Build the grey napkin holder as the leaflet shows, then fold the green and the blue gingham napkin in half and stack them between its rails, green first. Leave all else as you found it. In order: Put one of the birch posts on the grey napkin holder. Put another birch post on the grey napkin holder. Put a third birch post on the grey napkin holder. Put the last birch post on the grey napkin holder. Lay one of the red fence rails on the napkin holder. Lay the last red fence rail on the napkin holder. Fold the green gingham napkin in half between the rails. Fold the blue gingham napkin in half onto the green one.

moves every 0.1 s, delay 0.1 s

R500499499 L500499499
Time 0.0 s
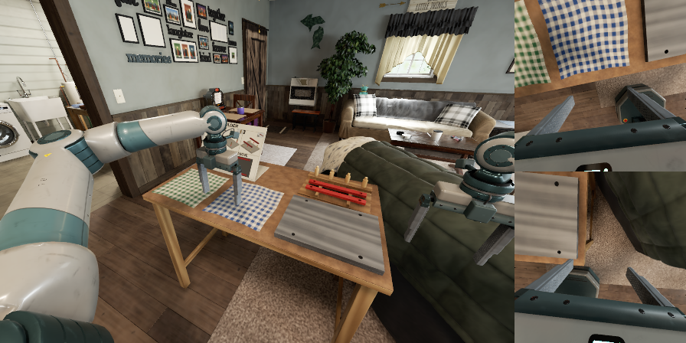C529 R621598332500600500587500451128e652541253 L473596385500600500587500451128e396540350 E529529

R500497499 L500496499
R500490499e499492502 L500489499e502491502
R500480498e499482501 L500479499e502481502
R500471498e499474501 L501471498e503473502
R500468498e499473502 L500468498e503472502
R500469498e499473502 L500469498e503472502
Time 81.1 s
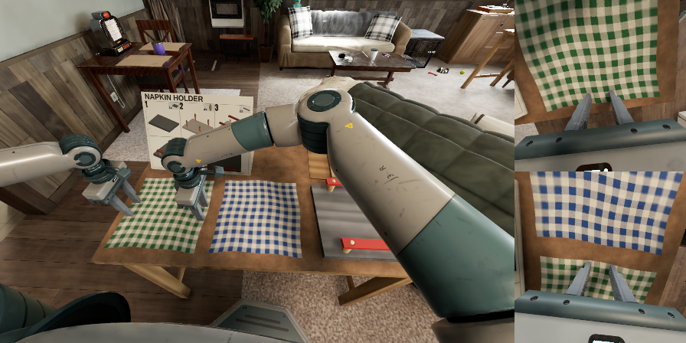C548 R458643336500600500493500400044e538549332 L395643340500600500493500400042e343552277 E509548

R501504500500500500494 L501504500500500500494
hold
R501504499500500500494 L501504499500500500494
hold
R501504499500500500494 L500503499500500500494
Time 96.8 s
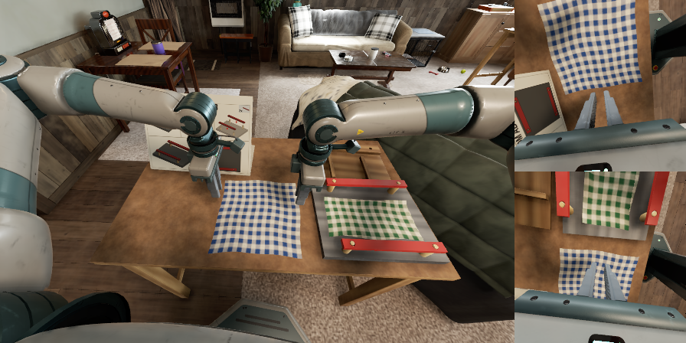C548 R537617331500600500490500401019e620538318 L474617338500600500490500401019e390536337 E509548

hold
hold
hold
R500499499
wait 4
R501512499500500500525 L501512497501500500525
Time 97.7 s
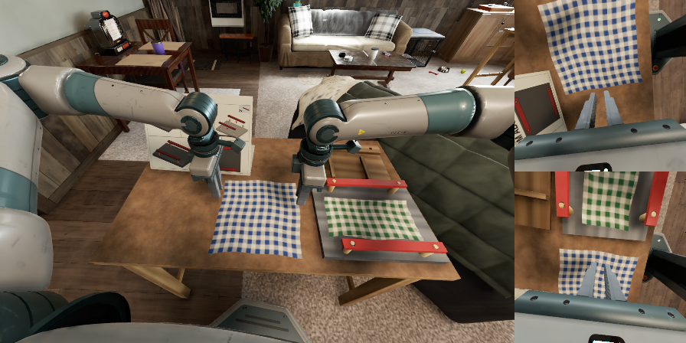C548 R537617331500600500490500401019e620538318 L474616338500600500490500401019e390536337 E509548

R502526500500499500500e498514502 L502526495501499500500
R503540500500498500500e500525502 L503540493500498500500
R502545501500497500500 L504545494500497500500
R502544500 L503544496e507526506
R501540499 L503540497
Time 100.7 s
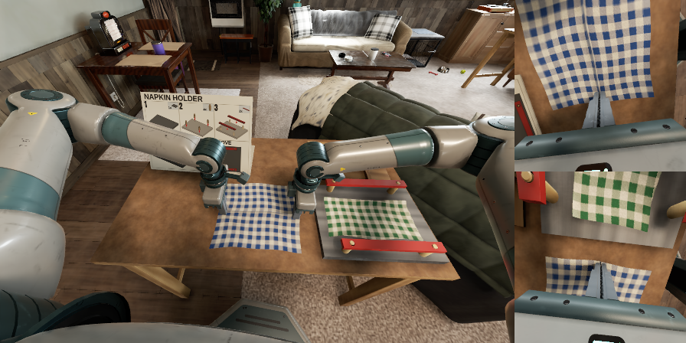C548 R538643332500600500492500400002e619555319 L475643336500600500493500400003e394552341 E509548

hold
L500502499500500500504
R500502499500500500504
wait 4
R501489499500500500490 L500488499500500500490
R501475499 L500474499
R500459499e503472500 L500459499
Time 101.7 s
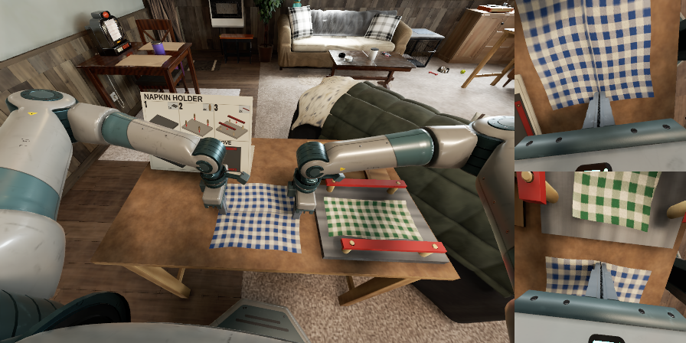C548 R538643332500600500492500400002e619555319 L475643336500600500493500400002e394552341 E509548

R500450498 L500451497
R500447498 L500447497
R501446498 L501446498e497465496
R500445499 L501444500e496463494
R500442499e501462494 L501443499e498463494
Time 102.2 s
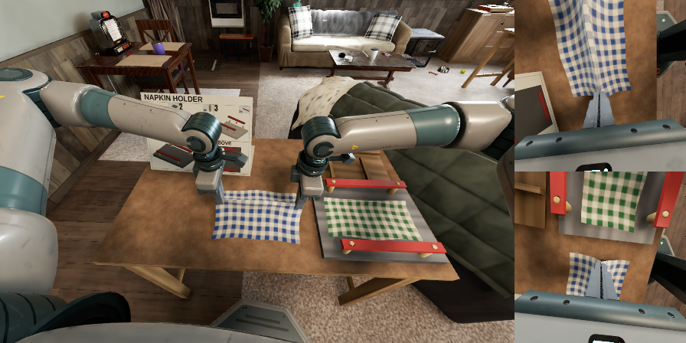C548 R538624331500600501492501400002e620543318 L475623336500600501493501400002e392540339 E509548

R501440499e501461493 L501440499e498465493
R504439499e503462491 L504440499e503465494
R513443500e511468485 L513442500e512466499
R526449502e520474479 L526448501e525468505
R543462504e533486471 L543462503e542473515
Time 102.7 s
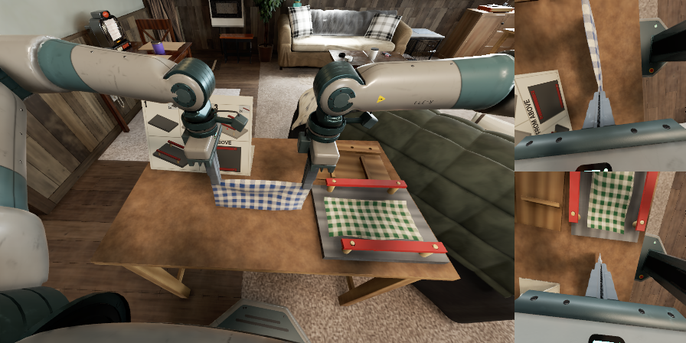C548 R539598332500600501493501400002e622526314 L477598336500600501493501400002e392524336 E509548

R556477505e542497466 L556477504e555480520
R565490505e546507462 L565490505500500500500e564488524
R568497506500499500500e546512460 L568497506e567493522
R568499506e543513460 L568500506e567497519
R567500506e539514460 L567501506e567499515
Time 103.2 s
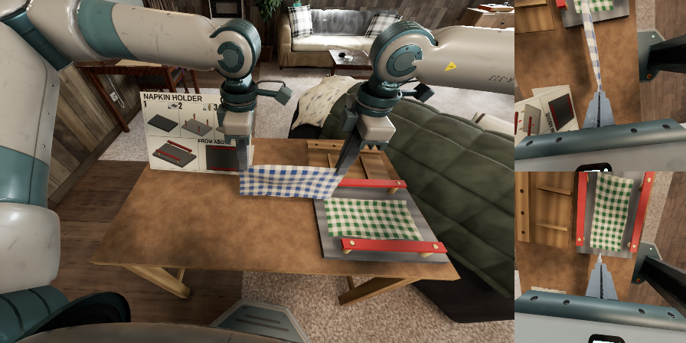C548 R561588334499600500493500400002e639524299 L499588338499600500493500400002e415515343 E509548

R567501506e534513460 L567501505e566502512
R567501506 L567501505e566502508
R567501506 L567501506501499499500e566503504
R567500506 L567501506e565504501
R566500506 L566501506e565506498
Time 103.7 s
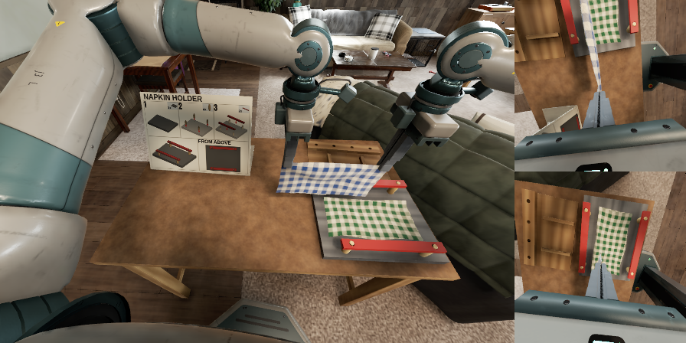C548 R590588337499600500493500400002e654529281 L528588341499600500493500400002e444514348 E509548

R566499506 L566501507e564507495
R565500506 L565501507e563509492
R562500506 L562501507e562510489
R553500505500499499500 L553501505e552509488
R540499503 L540500504
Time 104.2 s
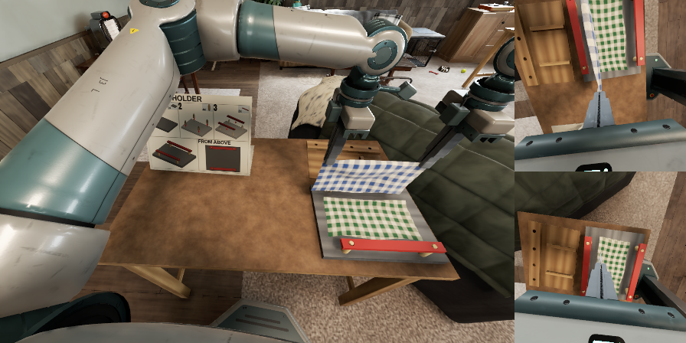C548 R619589340499600500493500400002e661533267 L556589343499600500494500400002e472516345 E509548

R523499502 L523500502
hold
hold
R498498499 L498499500
hold
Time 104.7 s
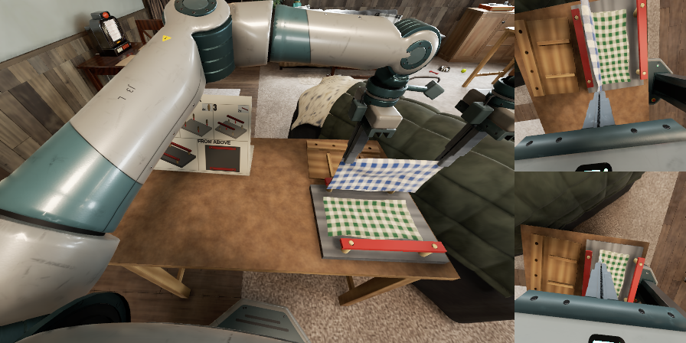C548 R629589341500600500494500400002e663535264 L567589344500600500494500400002e482518342 E509548

hold
hold
L498499499
R497498499
hold
